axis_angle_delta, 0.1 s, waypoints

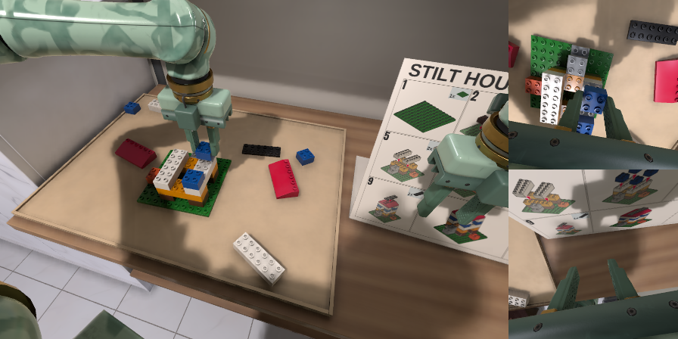R 497 -126 131, 0 0 -100, 23 -97 0, 43. L 470 285 109, 1 0 -100, 23 -97 1, 30. Base. Head 27 48. Camera 195 36 440, 60 30 -74, 45 -89 0

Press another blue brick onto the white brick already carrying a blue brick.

right position: 0.0 0.0 0.0; rotation: -0.38 -0.92 0.06 0.2
left position: -0.1 0.1 -0.2; rotation: 0.16 0.55 0.82 0.6; gripper: 0.0
base: 0.0 0.0 0.0
head: -0.8 0.5
